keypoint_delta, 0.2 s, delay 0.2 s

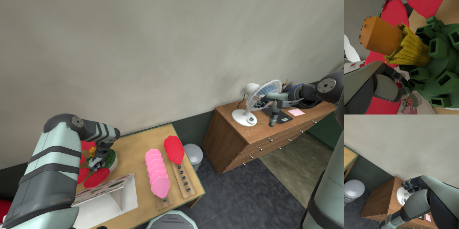R 346 304 306, 0 100 0, 3 0 100, 81, tips 13 -10 103, 18 89 104, 3 90 105, -11 90 102. L -418 696 256, 9 98 -19, 90 1 44, 5, tips 13 -28 104, 13 -53 105, 6 -38 52, -9 -36 47. Base. Camera 825, 0 71 71, 100 0 0

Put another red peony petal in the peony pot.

R500500500 L500498500504500503495500498t500505500i500496500m500500500r500500500 B500500500
